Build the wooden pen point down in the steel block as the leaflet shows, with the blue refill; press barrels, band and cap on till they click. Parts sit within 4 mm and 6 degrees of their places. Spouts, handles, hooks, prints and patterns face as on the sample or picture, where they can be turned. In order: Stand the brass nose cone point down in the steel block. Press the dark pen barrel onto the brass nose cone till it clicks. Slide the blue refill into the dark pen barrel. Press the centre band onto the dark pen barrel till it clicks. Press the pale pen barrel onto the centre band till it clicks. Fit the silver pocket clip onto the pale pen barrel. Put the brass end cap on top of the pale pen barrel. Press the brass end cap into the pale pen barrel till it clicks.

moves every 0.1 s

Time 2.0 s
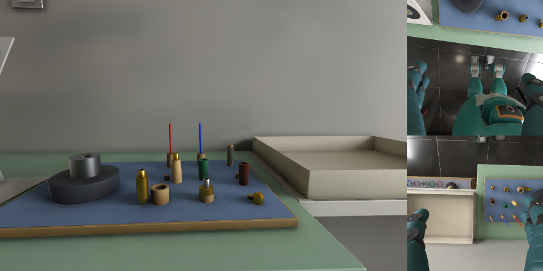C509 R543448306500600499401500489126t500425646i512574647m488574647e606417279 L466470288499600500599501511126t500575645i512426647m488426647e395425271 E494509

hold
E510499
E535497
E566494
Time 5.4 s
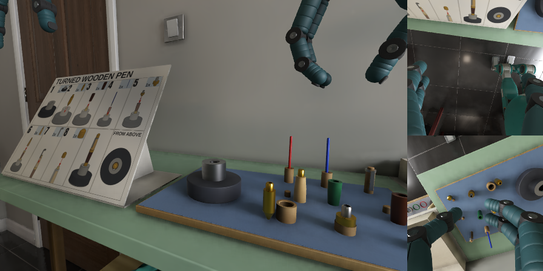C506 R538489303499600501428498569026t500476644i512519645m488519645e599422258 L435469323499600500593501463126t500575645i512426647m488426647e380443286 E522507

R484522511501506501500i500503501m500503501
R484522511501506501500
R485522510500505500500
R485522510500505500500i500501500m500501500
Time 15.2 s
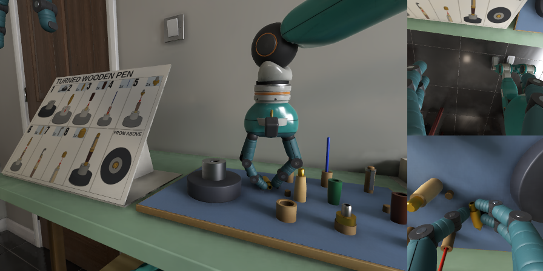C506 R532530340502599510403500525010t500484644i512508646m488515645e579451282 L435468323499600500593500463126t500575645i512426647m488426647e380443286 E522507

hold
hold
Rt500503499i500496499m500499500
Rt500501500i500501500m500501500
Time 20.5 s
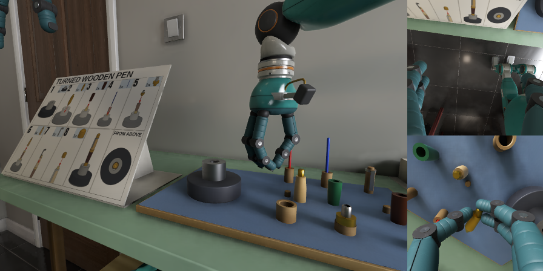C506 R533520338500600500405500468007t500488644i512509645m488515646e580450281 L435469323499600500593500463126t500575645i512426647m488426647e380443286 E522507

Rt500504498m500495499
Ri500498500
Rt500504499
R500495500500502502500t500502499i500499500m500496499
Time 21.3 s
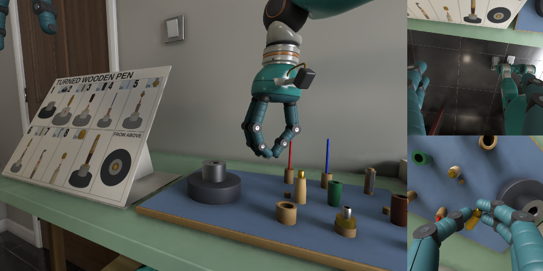C506 R532515338490599498403489479008t500488645i512510646m488515647e582449280 L435469323499600500593500463126t500575645i512426647m488426647e380444286 E522507

R496490500496513513500m500499499
R495491499496513513500i500501500
R495491499496514512500i500502500m500498499
R495492499496514512500t500498501i500503501m500500501
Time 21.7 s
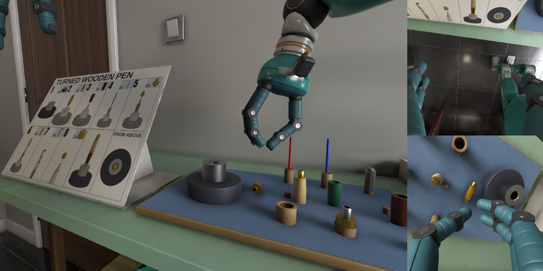C506 R529510338470595496404470501008t500487645i512511646m488514646e588451278 L435469323499600500593500463126t500575645i512426647m488426647e380444285 E522507

R495493499497513512500m500500501e515503494
R495494499497513512500t500499501e515502493
R495494499496513513500i500501500
R495495499496513513500
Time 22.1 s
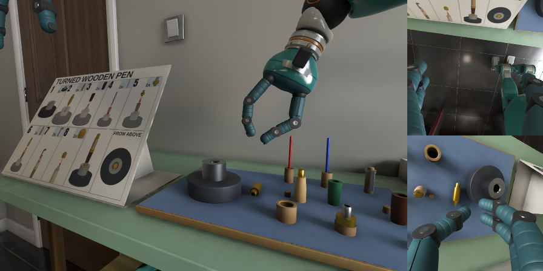C506 R526506337452588499414454522011t500485646i512513647m488514647e594453276 L435469323499600500593500463126t500575645i512426647m488426647e380444286 E522507

R495497499496513512500
R494496499496514512500
R494497498497514513500
R494497498497513513500
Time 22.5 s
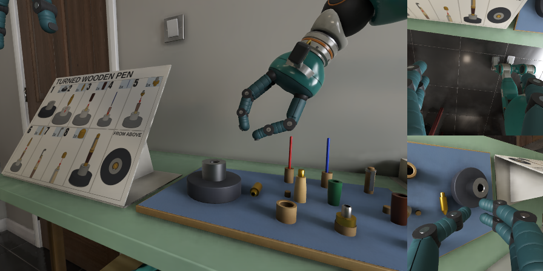C506 R523505337437578506431441541011t500486646i512514647m488514647e601457272 L435469323499600500593500463126t500575645i512426647m488426647e380444286 E522507

R494499499496513512500e514507491
R493499499496513512500e512505492
R493499498497513512500
R494499498497514513500
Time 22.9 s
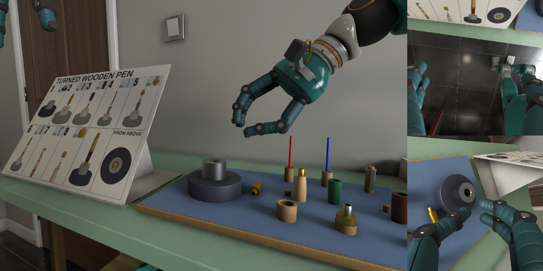C506 R520503337427567514449434555011t500486646i512514647m488514647e607459268 L435468323499600500593500463126t500575645i512426647m488426647e380443286 E522507

R494501498496514513500
R493500499496513512500
R493500499497513512500
R493501498497513513500
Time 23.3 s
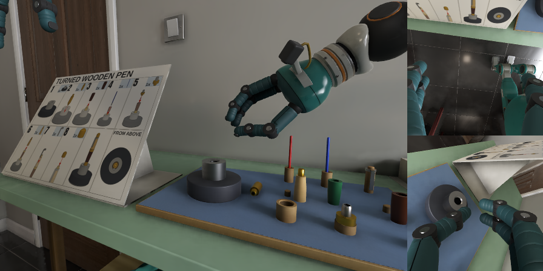C506 R517503336420552528479430568011t500486646i512514647m488514647e612463264 L435468323499600500593500463126t500575645i512426647m488426647e380443286 E522507

R493501498496513513500
R492501498496513512500
R492501498497514512500
R492500498497514512500
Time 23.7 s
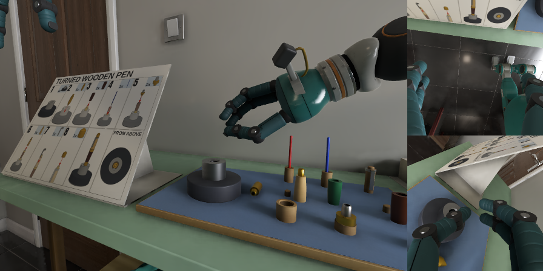C506 R514503336418541541503433574011t500486646i512514647m488514647e615463262 L435468323499600500593500463126t500575645i512426647m488426647e380443286 E522507

R492499498497513512500
R491499498497513513500
R491500498497513513500e491489507
R492501498496513512500e492495507
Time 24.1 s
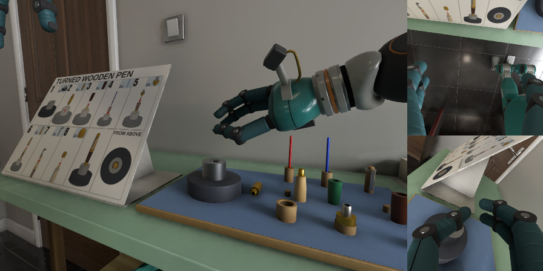C506 R510503335422526557534441573011t500486646i512514647m488514647e612457264 L435468323499600500593501463126t500575645i512426647m488426647e380443286 E522507

R492503498496514512500
R492506498497513511500
R493510498498510509500
R496509499498507506500
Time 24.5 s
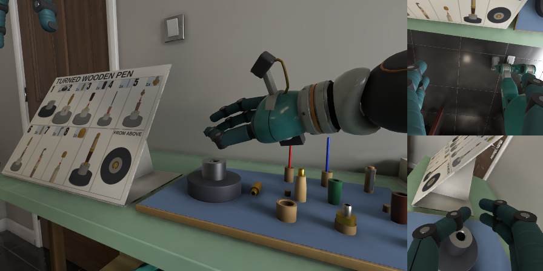C506 R507505334431518570556452568011t500486646i512514647m488514647e608460268 L435468323499600500593500463126t500575645i512426647m488426647e380443286 E522507

R498505500499503503500
hold
hold
hold
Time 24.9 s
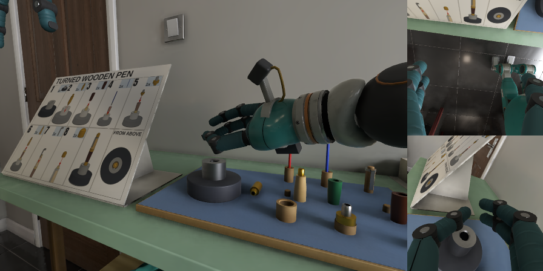C506 R506506334432517572559454566011t500486646i512514647m488514647e607462268 L435468323499600500593500463126t500575645i512426647m488426647e380443286 E522507

R502499500497500497500t500492500i500508500m500507500
R503498500493501494500t500484500i500516500m500516500
R504497500490501492500t500478500i500521500m500521500e487456501 Le500500501
R505498499488501490500e477442500
